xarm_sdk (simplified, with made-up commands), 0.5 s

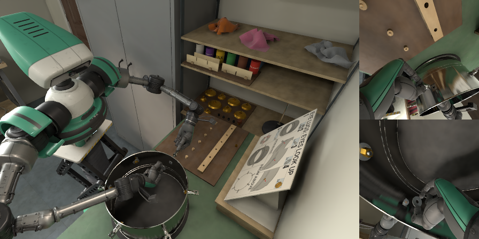R 439 -56 113, 21 98 0, 1 -1 -100, 11, tips 18 28 107, 18 64 108, 6 44 67, -10 42 60, -22 40 54. L 479 48 115, -22 -97 0, 0 0 100, 0, tips 16 -35 125, 17 -50 125, 7 -45 63, -10 -43 56, -22 -42 51. Base. Camera 659 -493 833, -23 70 -68, 95 31 0
right.set_servo_cartesian([439.2, -55.9, 113.3, -90.2, -0.7, -12.2])
right.set_gripper_position(97)
right.move_thumb(17.6, 28.2, 106.6)
right.move_index(17.6, 64.2, 107.6)
right.move_middle(6.1, 44.0, 67.5)
right.move_ring(-9.8, 41.7, 59.7)
right.move_little(-21.7, 39.9, 54.3)
left.set_servo_cartesian([478.7, 48.3, 115.4, 90.1, 0.3, -12.9])
left.set_gripper_position(0)
left.move_thumb(16.4, -34.8, 124.5)
left.move_index(16.9, -49.8, 125.0)
left.move_middle(6.7, -44.7, 63.1)
left.move_ring(-9.7, -43.1, 56.1)
left.move_little(-21.8, -41.5, 50.7)
base.move(0.0, 0.0, 0.0)

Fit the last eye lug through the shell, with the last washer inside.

right.set_servo_cartesian([439.3, -55.9, 113.2, -90.2, -0.7, -12.2])
right.set_gripper_position(70)
right.move_thumb(17.6, 29.3, 105.6)
right.move_index(18.6, 60.3, 105.6)
right.move_middle(6.1, 44.0, 67.6)
right.move_ring(-9.9, 41.7, 59.7)
right.move_little(-21.4, 39.9, 54.5)
left.set_servo_cartesian([487.0, 39.8, 115.0, 88.7, 0.3, -15.4])
left.move_thumb(19.6, -51.6, 118.5)
left.move_index(18.0, -43.2, 121.8)
left.move_middle(6.7, -44.8, 63.0)
left.move_ring(-9.9, -42.5, 55.9)
left.move_little(-21.1, -40.7, 51.4)
